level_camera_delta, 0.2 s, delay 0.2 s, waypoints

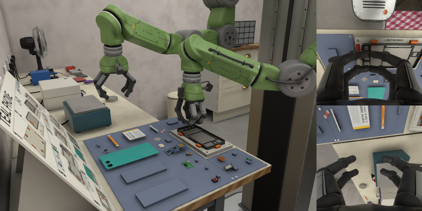R -163 227 809, -8 98 19, -91 0 -41, 55, tips 18 -37 139, 18 35 137, -18 35 138, -18 -35 138. L 96 327 750, -4 100 -4, 48 -1 -88, 4, tips 18 10 131, 18 -10 131, -18 -6 129, -18 6 129. Base. Camera 359, -1 32 95, 100 4 0

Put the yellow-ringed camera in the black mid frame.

R500500500500500500503t500499499i500503500m500503500r500497500 L500508509501500500496t500493496i500512493m500507496r500493496 B501500500
